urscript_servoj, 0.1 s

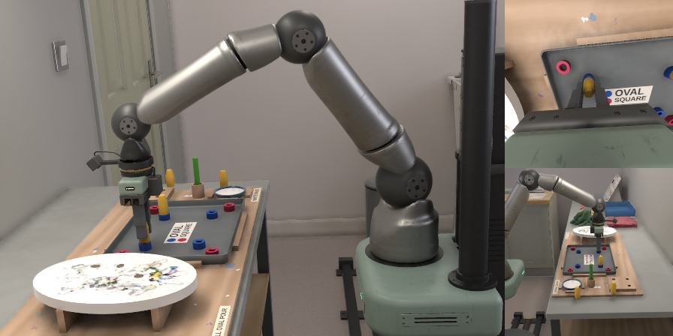R joints -22 29 -13 91 7 61 7, 575 116 877, 0 0 -100, -1 -100 0, 20. Torso joints 375. Base. Camera 226 1272 1317, 10 -96 -26, -99 -8 -7
servoj([-0.3753, 0.5048, -0.2225, 1.5797, 0.1219, 1.0690, 0.1292])
rq_move(208)
set_torso([0.375])
set_base([0.000, 0.000, 0.0000])

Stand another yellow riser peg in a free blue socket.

servoj([-0.3728, 0.5194, -0.2196, 1.5880, 0.1250, 1.0508, 0.1264])
rq_move(255)
